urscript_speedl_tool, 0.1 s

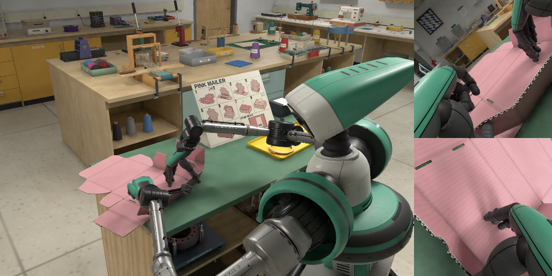R -80 698 1107, 31 95 -9, -90 33 30, 96, tips 17 -8 124, 21 107 124, 3 111 123, -12 108 121, -29 106 101. L -193 672 955, -17 89 41, 36 45 -82, 29, tips 16 -16 107, 16 -77 108, 6 -43 74, -10 -40 66, -21 -39 60. Base. Camera 734, 0 43 90, 100 0 0

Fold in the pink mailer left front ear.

speedl(in_tool([0.000, 0.000, 0.000, 0.00, 0.00, 0.00]), a=5) # right
rq_move(0) # right
set_thumb([-0.004, -0.011, 0.000]) # right
set_index([0.000, 0.000, 0.000]) # right
set_middle([0.008, -0.012, 0.007]) # right
set_ring([0.000, 0.000, 0.000]) # right
set_little([0.000, 0.000, 0.000]) # right
speedl(in_tool([0.024, -0.061, 0.025, 0.02, 0.27, 0.62]), a=5) # left
rq_move(179) # left
set_thumb([0.000, 0.000, 0.000]) # left
set_index([0.000, 0.000, 0.000]) # left
set_middle([0.000, 0.000, 0.000]) # left
set_ring([0.000, 0.000, 0.000]) # left
set_little([0.000, 0.000, 0.000]) # left
set_base([0.000, 0.000, 0.00])
